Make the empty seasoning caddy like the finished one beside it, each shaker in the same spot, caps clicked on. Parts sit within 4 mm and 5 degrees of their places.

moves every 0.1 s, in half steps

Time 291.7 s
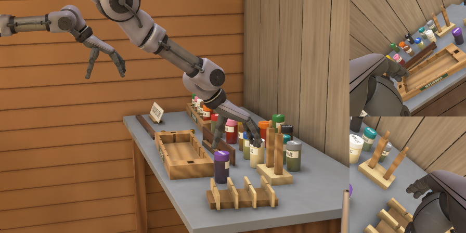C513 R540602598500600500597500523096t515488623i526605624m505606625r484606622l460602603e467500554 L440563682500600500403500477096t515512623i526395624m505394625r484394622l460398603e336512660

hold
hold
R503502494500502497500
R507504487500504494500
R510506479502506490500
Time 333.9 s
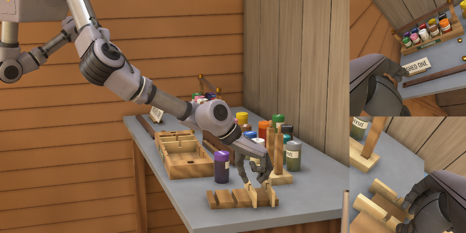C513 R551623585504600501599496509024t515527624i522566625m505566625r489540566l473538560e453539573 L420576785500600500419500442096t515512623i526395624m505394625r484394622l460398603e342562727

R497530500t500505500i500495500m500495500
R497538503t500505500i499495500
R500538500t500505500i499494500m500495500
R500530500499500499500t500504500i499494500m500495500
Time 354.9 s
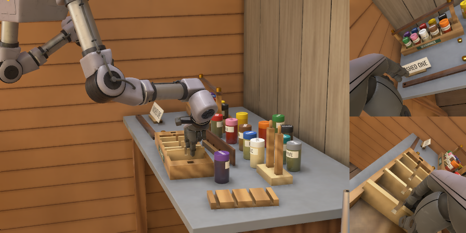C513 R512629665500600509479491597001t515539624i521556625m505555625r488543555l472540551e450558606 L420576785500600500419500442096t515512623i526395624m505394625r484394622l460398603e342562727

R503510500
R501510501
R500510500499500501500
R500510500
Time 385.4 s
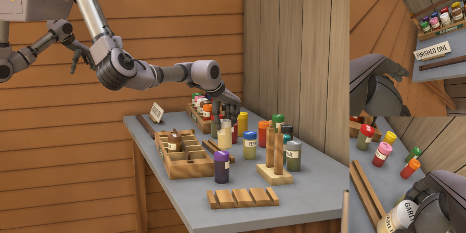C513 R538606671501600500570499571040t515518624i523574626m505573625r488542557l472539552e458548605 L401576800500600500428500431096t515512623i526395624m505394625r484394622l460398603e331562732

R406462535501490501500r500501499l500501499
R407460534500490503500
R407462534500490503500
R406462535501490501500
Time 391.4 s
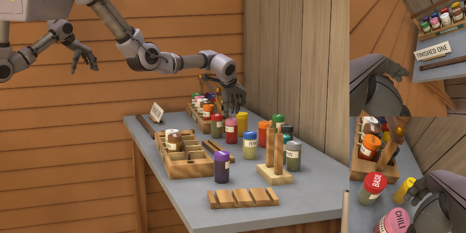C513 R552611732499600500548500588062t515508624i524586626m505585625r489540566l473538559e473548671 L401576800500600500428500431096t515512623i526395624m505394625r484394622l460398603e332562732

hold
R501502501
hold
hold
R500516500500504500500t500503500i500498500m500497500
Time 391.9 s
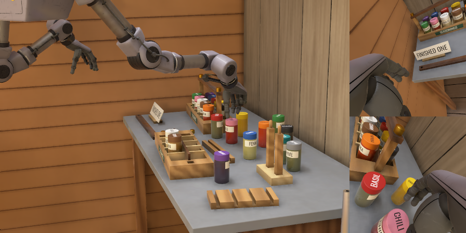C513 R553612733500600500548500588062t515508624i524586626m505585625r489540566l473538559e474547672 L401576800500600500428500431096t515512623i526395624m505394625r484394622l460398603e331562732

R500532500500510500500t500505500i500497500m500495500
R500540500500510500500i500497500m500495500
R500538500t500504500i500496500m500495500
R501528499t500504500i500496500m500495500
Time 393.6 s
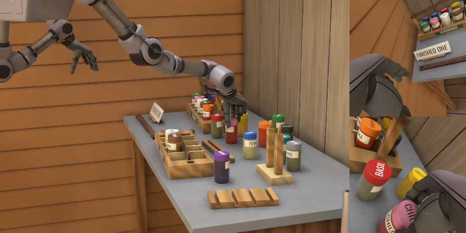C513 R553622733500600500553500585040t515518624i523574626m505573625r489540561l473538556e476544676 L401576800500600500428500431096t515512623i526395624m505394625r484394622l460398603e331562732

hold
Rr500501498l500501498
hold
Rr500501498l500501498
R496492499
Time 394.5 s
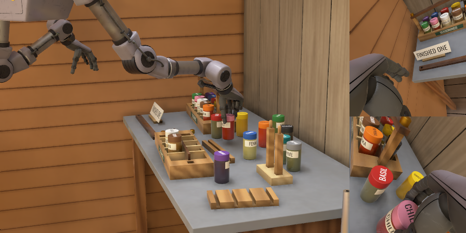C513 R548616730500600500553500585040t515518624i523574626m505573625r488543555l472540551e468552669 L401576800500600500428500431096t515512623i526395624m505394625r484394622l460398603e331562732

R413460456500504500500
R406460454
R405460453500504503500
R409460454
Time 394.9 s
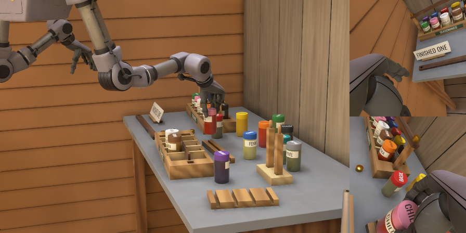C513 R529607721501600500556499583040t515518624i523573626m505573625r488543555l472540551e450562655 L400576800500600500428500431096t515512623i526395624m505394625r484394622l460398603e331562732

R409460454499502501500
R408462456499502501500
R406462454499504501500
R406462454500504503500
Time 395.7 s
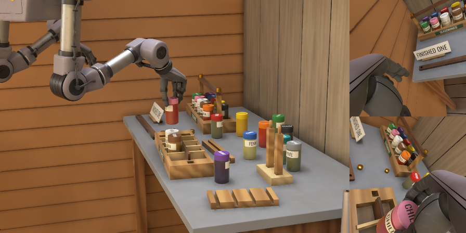C513 R494592704501600500559500581040t515518624i523573626m505573625r488543555l472540551e415564643 L400576800500600500428500431096t515512623i526395624m505394625r484394622l460398603e331562732

hold
hold
R501498501
hold
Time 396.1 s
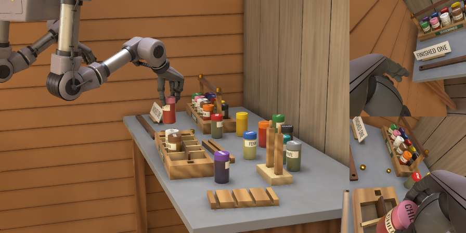C513 R493592703500600499559500581040t515518624i523573626m505573625r488543555l472540551e414564643 L401576800500600500428500431096t515512623i526395624m505394625r484394622l460398603e331562732

R500510500
R500530500501500501500
R500546500
R499558499
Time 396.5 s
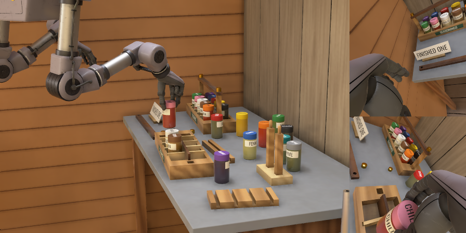C513 R493598703499600500559500581040t515518624i523573626m505573625r488543555l472540551e413563641 L401576800500600500428500431096t515512623i526395624m505394625r484394622l460398603e331562732

R499564501
R499566501
R500562500
R499552499
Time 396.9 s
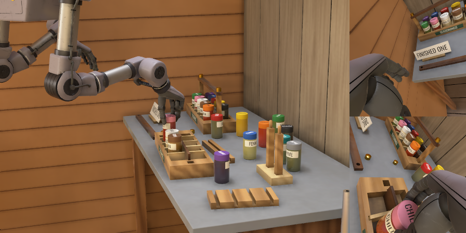C513 R493611703499600500559500581040t515518624i523573626m505573625r488543555l472540551e413563639 L400576800500600500428500431096t515512623i526395624m505394625r484394622l460398603e331562732

R499544499
R500532500
R500520500
R500512500
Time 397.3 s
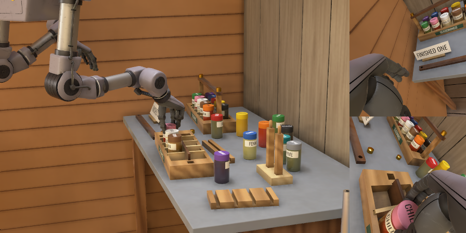C513 R493618703499600500559500581040t515518624i523573626m505573625r488543555l472540551e413563638 L401576800500600500428500431096t515512623i526395624m505394625r484394622l460398603e331562732

R500506500
hold
hold
hold
R500502500t502512498i500494499m500494498
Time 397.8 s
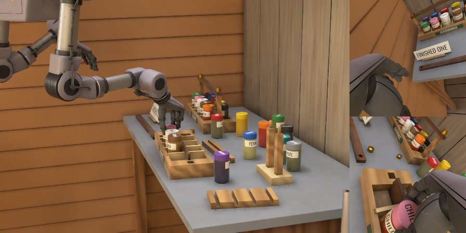C513 R493619703499600500559500581040t515518624i523574626m505573625r488543555l472540551e413563638 L401576800500600500428500431096t515512623i526395624m505394625r484394622l460398603e331562732

Rt500499500i500499500m500499500
Ri500501500m500501500
hold
Rt500501500i500501500m500502500
Rt499500500i500501500
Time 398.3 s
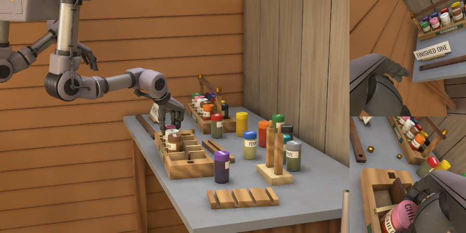C513 R493619703500600500559500581045t515515624i523575626m505575625r488543555l472540551e413563638 L401576800500600500428500431096t515512623i526395624m505394625r484394622l460398603e331562732

Rt500496500i501506500m500505500r500500501
Rt500492500i501509500m500508500r500498505l500499504
Rt500492500i501509500m500509500r500499505l501497505
Rt500497500i500505500r500499505l501498506
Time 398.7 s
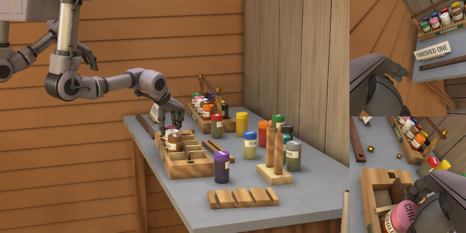C513 R493619703500600500559500581062t515508624i524585626m505584625r488542560l473538555e413563638 L401576800500600500428500431096t515512623i526395624m505394625r484394622l460398603e331562732

Rr500499505l500499504
Rr500499505l500500503
R500480500r500499504
R501446499500502500500l500500501
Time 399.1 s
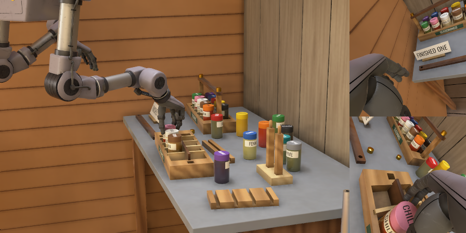C513 R493616703500600500559500581062t515508624i524585626m505585625r489540566l473538559e413563638 L401576800500600500428500431096t515512623i526395624m505394625r484394622l460398603e331562732

R506428489500508500500
R515436472500518500500
R528458451500530500500
R540484431500544500500
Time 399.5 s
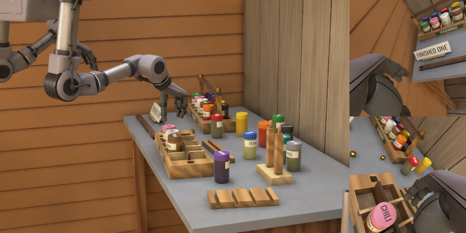C513 R497605696500600501572500569062t515508624i524586626m505585625r489540566l473538559e414563634 L401576800500600500428500431096t515512623i526395624m505394625r484394622l460398603e331562732

R547502416500554500500
R548510409500556500500
R551512406499558499500
R551510409499558499500
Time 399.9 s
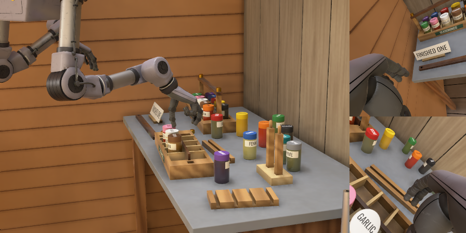C513 R507606677500600501594500535062t515508624i524586626m505585625r489540566l473538559e420560618 L401576800500600500428500431096t515512623i526395624m505394625r484394622l460398603e331562732

R550510410499558499500
R550512408497560500500
R551512406497560500500
R553512408499560499500
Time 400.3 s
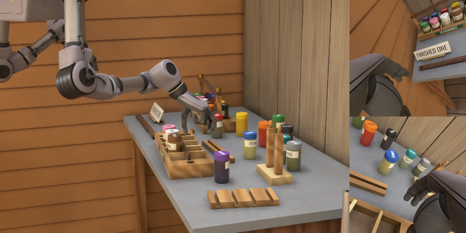C513 R518609657500600501600500492062t515508624i524586626m505585625r489540566l473538559e430555606 L401576800500600500428500431096t515512623i526395624m505394625r484394622l460398603e331562732

R551510409499558499500
R551512406500558500500
R551510409500558500500
R550510413497556500500
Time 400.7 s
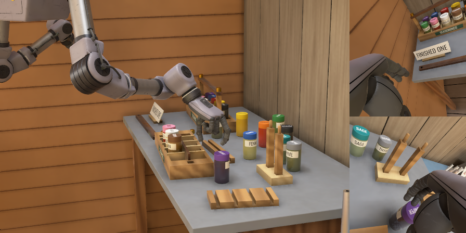C513 R529611638500600501588500452062t515508624i524586626m505585625r489540566l473538559e442550599 L401576800500600500428500431096t515512623i526395624m505394625r484394622l460398603e331562732

R538508430497546500500
R526508450497532500500
R516504471500518500500
R506502489500508500500
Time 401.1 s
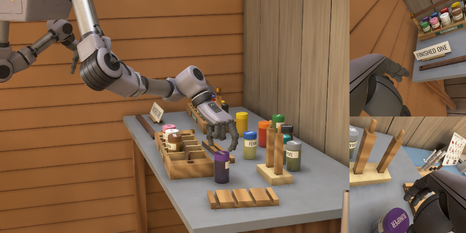C513 R534612629500600501576500435062t515508624i524586626m505585625r489540566l473538559e449547597 L401576800500600500428500431096t515512623i526395624m505394625r484394622l460398603e331562732

hold
hold
hold
R500516500500496500500t500503500i500498500m500496500
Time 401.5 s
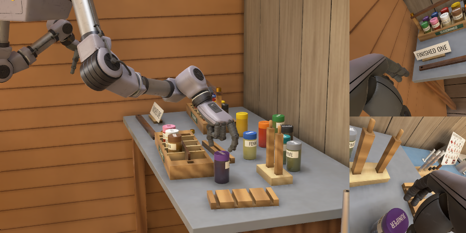C513 R534612629500600500576500435062t515508624i524585626m505585625r489540566l473538559e449547597 L401576800500600500428500431096t515512623i526395624m505394625r484394622l460398603e331562732

R501532501499494501500t500505500i500496500m500495500
R499540501m500495500
R500538503500498500500t500504500i500496500m500495500
R500530500t500504500i500496500m500495500
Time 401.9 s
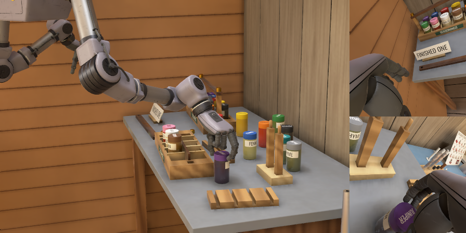C513 R534620629499600500578500437051t515514624i524581626m505578625r489540566l473538559e447550602 L401576800500600500428500431096t515512623i526395624m505394625r484394622l460398603e331562732

R499520499t500504500i500495500m500495500
R500510500t500504500i500495500m500495500
Rt500504500i499494500m500495500
Rt500499500i499494500m500499500
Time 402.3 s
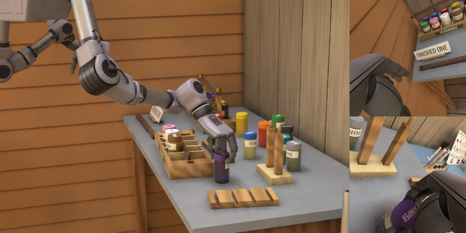C513 R534622629500600500578500437043t515516625i523575626m505574626r489540566l473538559e446551603 L401576800500600500428500431096t515512623i526395624m505394625r484394622l460398603e331562732

Rt501504499i500498499m500498499
Rt501514498i500495499m500494498r500500498l500500498
Rt502523495i499491498m500491497r500500497
Rt502524495i499489498m500489497r500500497l500500497
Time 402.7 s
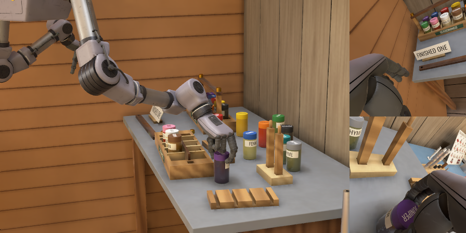C513 R534622629500600500578500437041t515518624i523574625m505573625r489540564l473538557e446551603 L401576800500600500428500431096t515512623i526395624m505394625r484394622l460398603e331562732

Rt502524495i499488498m500488497r500500497
R500498500r500500497l500500498
R500482500r500500497l500500498
R499464501500498500500m500488496r500500497l500500498
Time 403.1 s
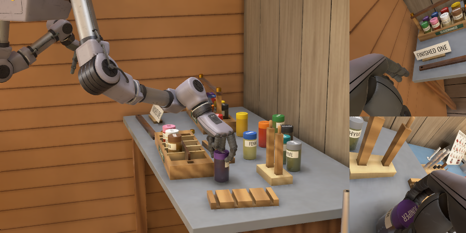C513 R534620629500600500578500437040t515518624i523574626m505573625r489540560l473538555e447551602 L400576800500600500428500431096t515512623i526395624m505394625r484394622l460398603e331562732

R494444508500490500500
R487434521500478500500r500501497l500501498
R475436538500462500500
R466450552500450500500
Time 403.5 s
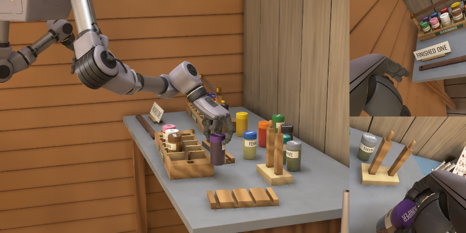C513 R530607635500600500589500454040t515518624i523574626m505573625r488541557l473538552e447545594 L401576800500600500428500431096t515512623i526395624m505394625r484394622l460398603e331562732

R459460561500442500500r500501499l500501499
R459468561500440500500
R459470564501438501500
R461472563501440501500r500501499l500501499
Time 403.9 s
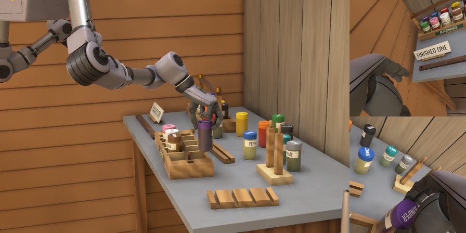C513 R521600648500600499600500496040t515518624i523574626m505573625r488542556l472539552e442542588 L400576800500600500428500431096t515512623i526395624m505394625r484394622l460398603e331562732

R461472563501440501500
R458472563501438501500
R458472563501438501500
R461474563501440501500
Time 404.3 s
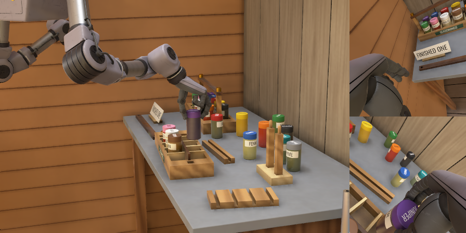C513 R512594661500600499592500539040t515518624i523574626m505573625r488543555l472540551e440540586 L401576800500600500428500431096t515512623i526395624m505394625r484394622l460398603e331562732

R461480563501440501500
R461484563501440501500
R461490563501438501500
R461494563501438501500
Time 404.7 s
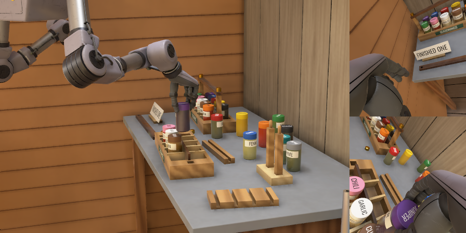C513 R504591674500600499566501575040t515518624i523574626m505573625r488543555l472540551e439543590 L401576800500600500428500431096t515512623i526395624m505394625r484394622l460398603e332562732

R461496563501440501500
R459496564501440501500
R461496563501440501500
R459496564501438501500
